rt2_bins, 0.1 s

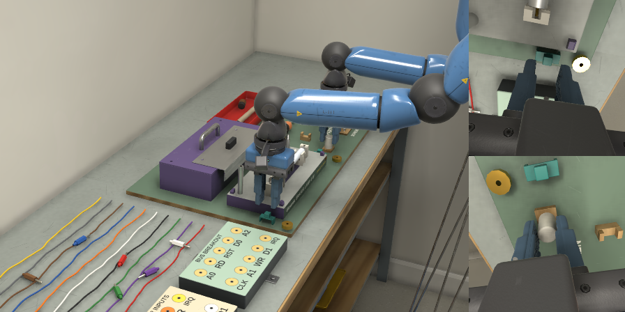R 370 -297 50, 0 0 -100, 87 -49 0, 23. L 580 59 72, 0 0 -100, -87 49 0, 26. Base. Camera 788 1435 873, -9 -89 -45, -100 8 2

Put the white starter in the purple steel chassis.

0 128 128 128 128 128 128 215 128 128 128 128 128 128 184 128 128 128
